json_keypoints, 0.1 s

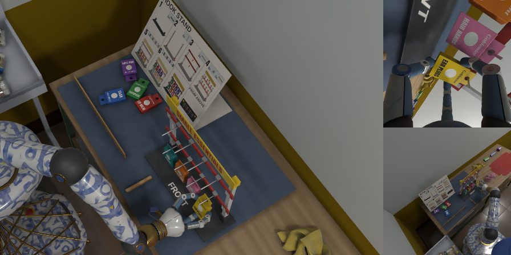R 554 -446 95, 95 1 -30, 30 -1 95, 57, tips 0 -36 146, 33 19 146, -31 18 147. Base. Camera 151 -872 1674, 30 38 -87, 84 -54 5
{"arm": {"points": [439.7, -447.2, 130.7, 542.7, -445.5, 57.9, 565.8, -446.2, 131.8], "thumb": [0.0, -36.1, 146.3], "index": [32.7, 19.1, 146.3], "middle": [-31.1, 18.4, 146.7]}, "base": [0.0, 0.0, 0.000]}

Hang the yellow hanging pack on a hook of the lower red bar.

{"arm": {"points": [439.8, -447.2, 129.4, 544.9, -445.6, 63.7, 563.6, -446.2, 123.4], "thumb": [0.0, -35.1, 146.3], "index": [29.7, 18.1, 146.3], "middle": [-28.1, 17.3, 146.7]}, "base": [0.1, -0.1, 0.000]}
